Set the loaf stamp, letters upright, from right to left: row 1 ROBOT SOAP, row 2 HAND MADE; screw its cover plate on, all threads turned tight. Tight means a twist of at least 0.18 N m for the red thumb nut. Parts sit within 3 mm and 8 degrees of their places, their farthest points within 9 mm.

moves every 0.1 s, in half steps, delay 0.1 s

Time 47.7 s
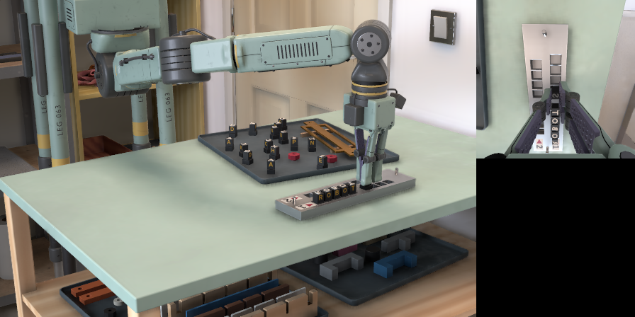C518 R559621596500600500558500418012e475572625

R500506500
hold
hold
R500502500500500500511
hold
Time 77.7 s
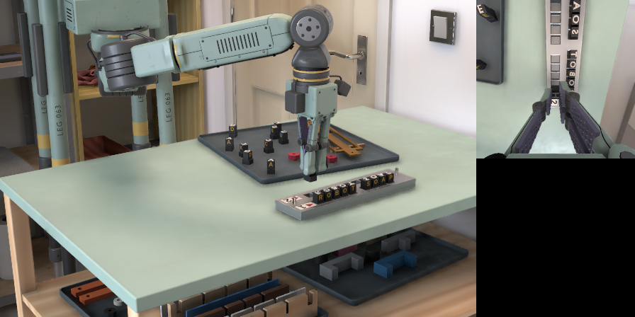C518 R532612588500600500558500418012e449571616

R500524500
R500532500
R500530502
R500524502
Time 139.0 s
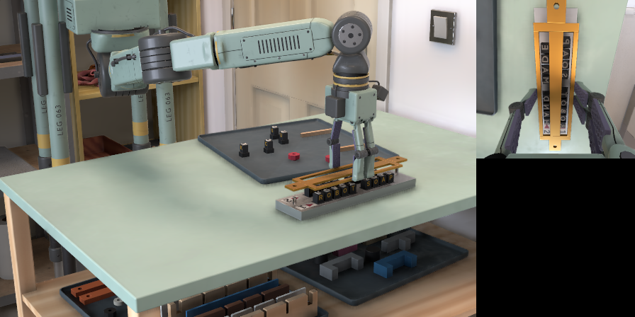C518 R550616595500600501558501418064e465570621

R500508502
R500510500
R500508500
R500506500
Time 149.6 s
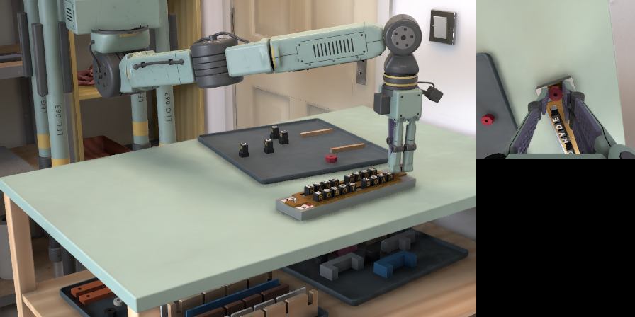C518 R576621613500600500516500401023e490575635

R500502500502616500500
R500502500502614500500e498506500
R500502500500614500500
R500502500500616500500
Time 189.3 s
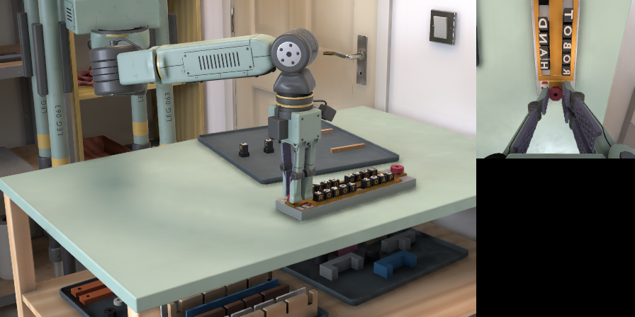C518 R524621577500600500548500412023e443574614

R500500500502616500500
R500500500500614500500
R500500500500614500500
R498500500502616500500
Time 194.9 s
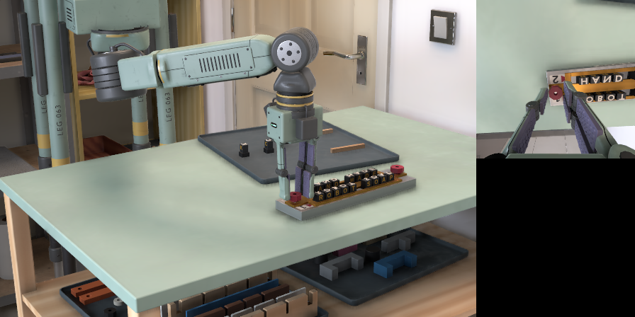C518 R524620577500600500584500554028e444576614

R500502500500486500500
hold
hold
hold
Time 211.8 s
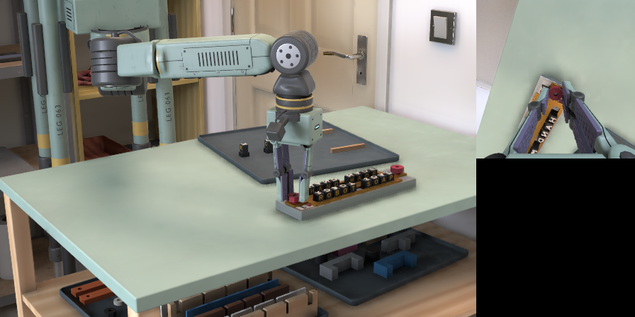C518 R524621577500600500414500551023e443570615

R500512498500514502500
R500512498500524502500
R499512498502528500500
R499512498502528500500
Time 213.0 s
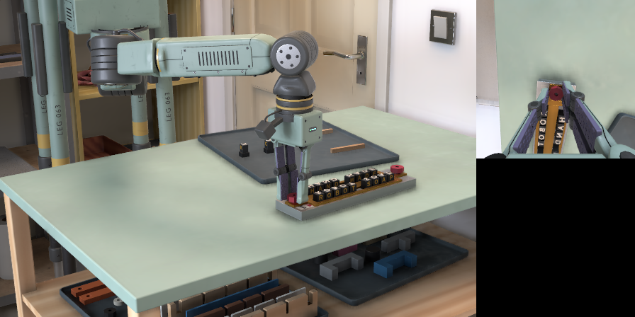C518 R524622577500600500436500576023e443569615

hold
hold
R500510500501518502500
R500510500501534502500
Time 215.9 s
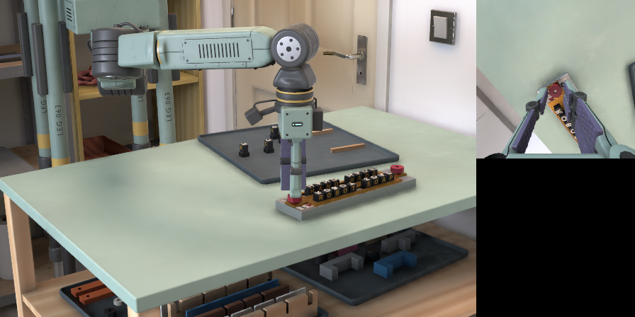C518 R524615577500600500497500600028e444564617

R500424500500500500540
R500430500500500500540
R500442500
R500462500
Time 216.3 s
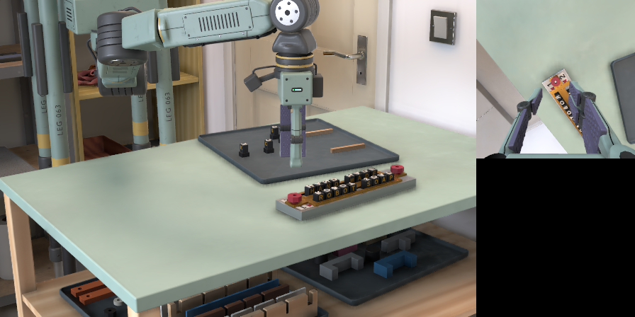C518 R524602577500600500497500600052e447559619

R500478500
R500490500
R500498500
hold
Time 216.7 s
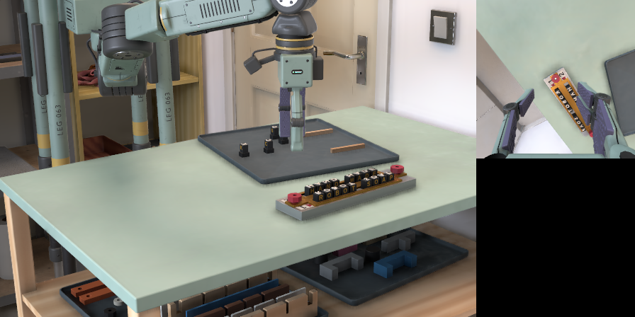C518 R524596577500600500497500600075e448557621

hold
hold
hold
hold
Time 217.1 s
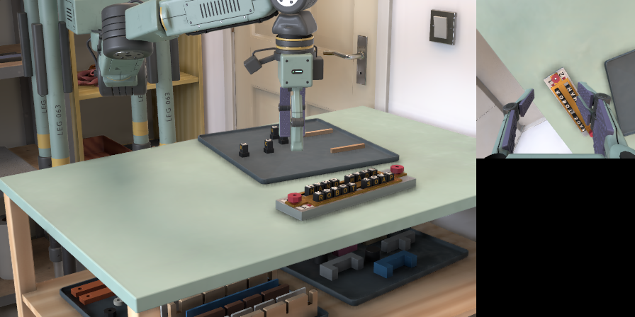C518 R524596577500600500497500600075e448557621

hold
hold
hold
hold
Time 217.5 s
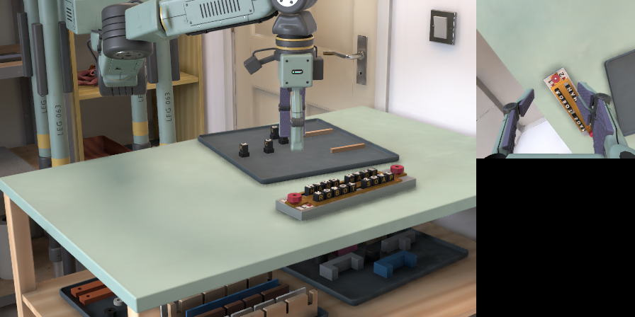C518 R524596577500600500497500600075e448557621

done
